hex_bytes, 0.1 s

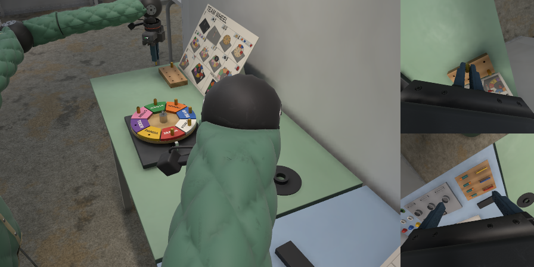R 43 419 315, 0 100 0, -15 0 99, 110. L -190 605 1330, 0 100 1, 31 -1 95, 11. Base. Camera 706, 0 60 80, 100 1 0

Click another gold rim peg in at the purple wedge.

8008008008008008000008356947F18187FC7B2FFF800800800
